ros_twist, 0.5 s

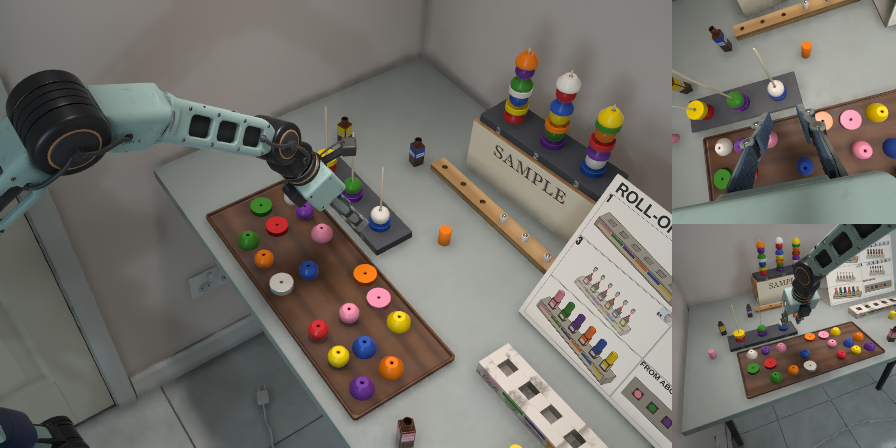R 753 -36 107, 50 -4 -87, -7 -100 1, 44. Camera 197 -749 1091, 39 53 -75, 80 -60 -1

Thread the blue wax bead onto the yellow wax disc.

twist: {linear: {x: -0.160, y: -0.006, z: -0.051}, angular: {x: 0.00, y: 0.00, z: 0.00}}
gripper: {position: 0.044}
